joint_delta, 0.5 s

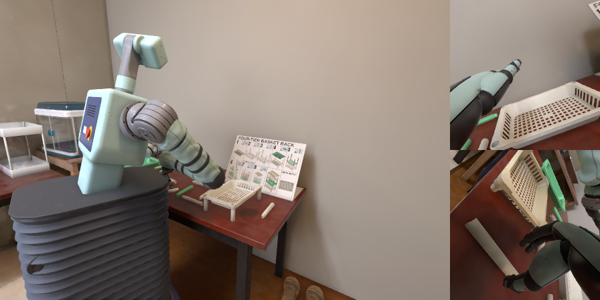R joints 60 14 -79 109 43 -76 34, 321 142 656, 26 -1 -97, 4 100 0, 47, tips 12 9 105, 20 69 105, 5 69 105. L joints -7 44 -1 122 5 -31 85, 481 339 715, 57 -32 -75, -81 -39 -44, 24, tips 47 -87 62, 22 -118 84, 3 -129 86. Torso joints 131. Base. Camera -145 -852 1109, 63 74 -24, 76 -64 2

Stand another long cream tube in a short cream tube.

R477496480455456557475484t500508500i500491500m501491500 Lt501500500i500498497m500500500 B500500500
